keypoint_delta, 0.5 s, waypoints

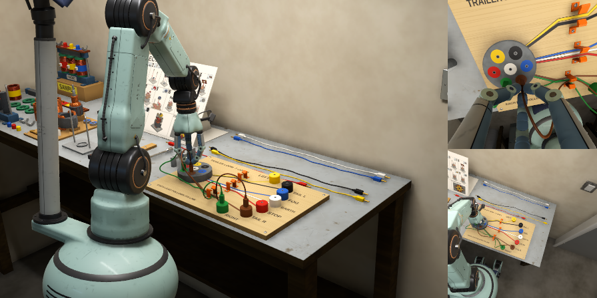R -134 697 1621, 1 100 -10, 12 -10 -99, 6, tips 0 -11 147, 9 5 147, -9 6 147. Base. Camera 782, -2 38 92, 100 5 0

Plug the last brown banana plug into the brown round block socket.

R499509499502500495500502506t500514495i483490492m516491492 B500500500
